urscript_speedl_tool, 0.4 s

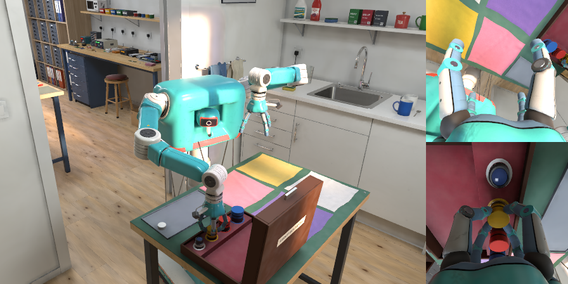R 17 779 988, -1 100 0, -6 -1 100, 30, tips 0 -20 122, 23 0 122, 0 24 122, -20 0 122. L 191 528 1342, 0 100 0, 51 0 -86, 126, tips 0 73 123, 73 0 123, 0 -73 123, -73 0 123. Base. Camera 847, 1 41 91, 100 -2 0

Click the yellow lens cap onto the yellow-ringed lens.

speedl(in_tool([-0.001, 0.000, 0.023, 0.00, 0.00, 0.00]), a=5) # right
rq_move(224) # right
set_thumb([0.000, 0.000, 0.000]) # right
set_index([0.000, 0.000, 0.000]) # right
set_middle([0.000, 0.000, 0.000]) # right
set_ring([0.000, 0.000, 0.000]) # right
speedl(in_tool([0.000, -0.001, 0.000, 0.00, 0.00, 0.00]), a=5) # left
rq_move(0) # left
set_thumb([0.000, 0.000, 0.000]) # left
set_index([0.000, 0.000, 0.000]) # left
set_middle([0.000, 0.000, 0.000]) # left
set_ring([0.000, 0.000, 0.000]) # left
set_base([0.000, 0.000, 0.000])
